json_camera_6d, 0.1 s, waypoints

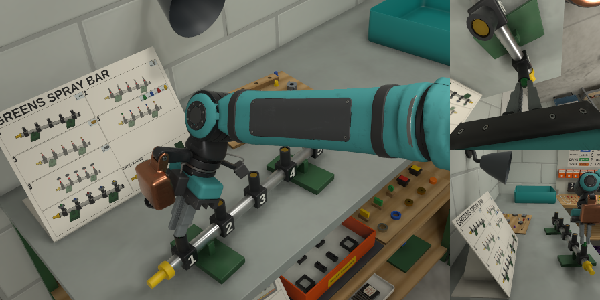R -86 142 903, -32 89 34, 55 46 -69, 11. Base. Camera 782, -10 -79 -61
{"arm": {"position": [-0.086, 0.142, 0.903], "rotation": [0.771, 0.035, 0.636, 0.552, 0.461, -0.695], "gripper": 0.011}, "base": [0.000, 0.000, 0.000]}

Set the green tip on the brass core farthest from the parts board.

{"arm": {"position": [-0.086, 0.143, 0.901], "rotation": [0.772, 0.032, 0.635, 0.552, 0.464, -0.693], "gripper": 0.019}, "base": [0.000, 0.000, 0.000]}
